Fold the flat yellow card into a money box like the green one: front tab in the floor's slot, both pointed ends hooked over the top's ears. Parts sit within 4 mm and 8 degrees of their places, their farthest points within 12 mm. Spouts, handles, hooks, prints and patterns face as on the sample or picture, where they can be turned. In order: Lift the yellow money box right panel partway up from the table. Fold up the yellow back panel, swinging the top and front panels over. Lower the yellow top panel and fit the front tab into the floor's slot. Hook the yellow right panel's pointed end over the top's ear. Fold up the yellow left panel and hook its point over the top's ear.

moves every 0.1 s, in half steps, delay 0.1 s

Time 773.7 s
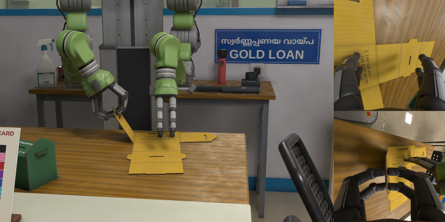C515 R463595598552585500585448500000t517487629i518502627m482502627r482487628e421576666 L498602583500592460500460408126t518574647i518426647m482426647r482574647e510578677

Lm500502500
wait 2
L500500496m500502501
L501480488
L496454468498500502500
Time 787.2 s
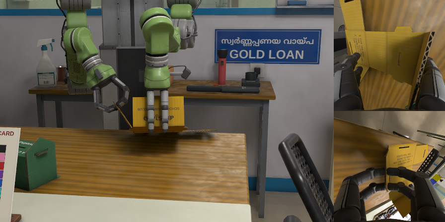C515 R463592606552581473585451517000t518487629i518502627m482502627r482487628e419584685 L492588569499599515504515401126t519575647i518426646m482426647r482575646e504538635

R501510474530500500500 L498518530t500498500
R501510474528500502500 L498520538r500497501
R501506482520500503500i499482487m499482484r499520484 L499514546t499496501r500495502
R499502490510502501500 L499510548t499496501r500494502
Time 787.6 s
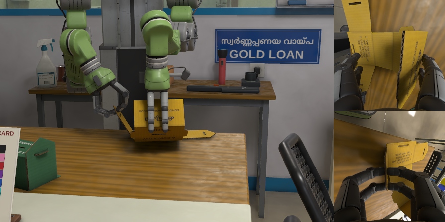C515 R463595601551585492586449506000t518487629i518502627m482502627r482487628e420580673 L491590575500599515504515401126t519576646i518426646m482426647r482578645e505541641

R500502496504502500500 L499514546508502500500r500493503
L498522536514500499500t500497501r500492503
L497532524514500501500t500499501
L499536516510502501500t500500501r500492503
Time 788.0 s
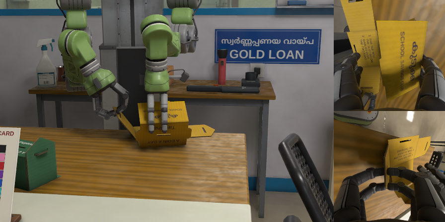C515 R463595600552586496586448504000t518487629i518502627m482502627r482487628e421578669 L491593584500598519504519402126t518572647i518426646m482426647r482577645e505542647

L501532514506502500500t500502500
L501518516500500500500r500495502
L501494520492500500500r500497502
L499478526482500499500r500498501
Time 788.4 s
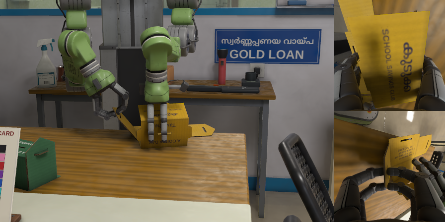C515 R463595600552586496586448504000t518487629i518502627m482502627r482487628e421578669 L491600586499597524503524403126t518573647i518426646m482426647r482571647e505545648

L500474536472500498500r500499501
Re500502498 L499476548466500500500r500500501e512530598
L499482558462500500500r500501500
L500490564460500498500
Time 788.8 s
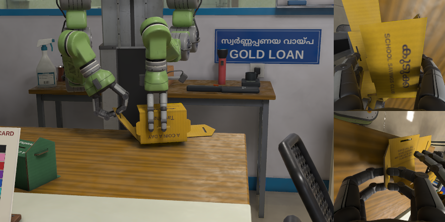C515 R463595600552585496586448504000t518487629i518502627m482502627r482487628e421579669 L491595593500600505504505400126t518574647i518426646m482426647r482572648e507551663

L500504568462500498500r500499500
L500512564466500500500r500499500
L499516554470500500500
Ri499483486m499481483r499520484 L500514540478502499500r500497501
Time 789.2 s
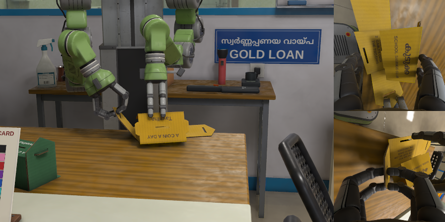C515 R463595600552585496586448504000t518487629i518502627m482502627r482487628e421579669 L490595605501597476504476403126t518574647i518426646m482426647r482575646e511563689

Ri499482486m499482484r499520484 L501508522490502499500r500499500
L500504508498500500500
Lr500501500
Lt501499500
